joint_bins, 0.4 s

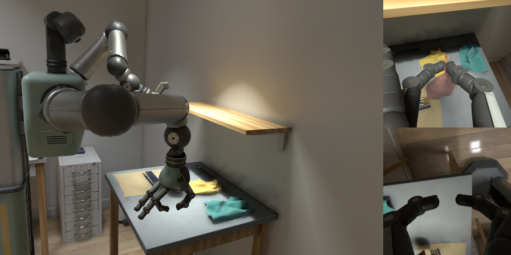R joints 143 78 -143 132 -84 7 -41, 359 -393 130, -1 -1 -100, -100 0 1, 22, tips 0 -20 129, 23 102 129, 0 19 130, -23 102 129. L joints 141 6 -105 131 -70 -18 -66, 492 -51 339, 79 -19 -58, -23 -97 1, 0, tips 0 6 145, 23 -87 142, 0 -9 148, -23 -88 141. Torso joints 697. Base. Camera 72 -1086 560, 42 88 -22, 91 -42 7

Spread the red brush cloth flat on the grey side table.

128 128 128 128 128 128 128 45 128 128 128 128 128 128 128 128 128 128 128 128 128 121 131 123 128 127 128 0 128 128 128 128 128 128 128 128 128 128 128 128 128 128 128 128
